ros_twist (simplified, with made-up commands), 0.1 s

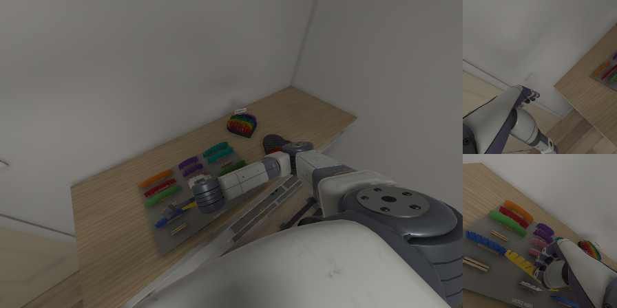R 391 -41 133, -2 -1 -100, 100 4 -2, 0, tips 16 41 124, 22 54 122, 5 53 124, -10 41 67, -21 38 63. L 358 512 489, 0 0 -100, -100 0 0, 96, tips 15 12 123, 21 -106 124, 4 -106 125, -13 -107 122, -28 -104 102. Base. Head -26 50. Camera 119 -35 687, 57 -28 -77, -44 -90 0

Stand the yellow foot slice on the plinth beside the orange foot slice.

right_twist: {linear: {x: 0.071, y: -0.267, z: 0.004}, angular: {x: -0.11, y: 0.04, z: -0.23}}
right_gripper: {position: 0.000}
right_thumb: {thumb_x: 0.000, thumb_y: 0.000, thumb_z: 0.000}
right_index: {index_x: 0.000, index_y: 0.000, index_z: 0.000}
right_middle: {middle_x: 0.000, middle_y: 0.000, middle_z: 0.000}
right_ring: {ring_x: 0.000, ring_y: 0.000, ring_z: 0.000}
right_little: {little_x: 0.000, little_y: 0.000, little_z: 0.000}
left_twist: {linear: {x: 0.000, y: 0.000, z: 0.000}, angular: {x: 0.00, y: 0.00, z: 0.00}}
left_gripper: {position: 0.096}
left_thumb: {thumb_x: 0.000, thumb_y: 0.000, thumb_z: 0.000}
left_index: {index_x: 0.000, index_y: 0.000, index_z: 0.000}
left_middle: {middle_x: 0.000, middle_y: 0.000, middle_z: 0.000}
left_ring: {ring_x: 0.000, ring_y: 0.000, ring_z: 0.000}
left_little: {little_x: 0.000, little_y: 0.000, little_z: 0.000}
cmd_vel: {linear: {x: 0.000, y: 0.000}, angular: {z: 0.00}}
head: {pan: 0.00, tilt: 0.00}
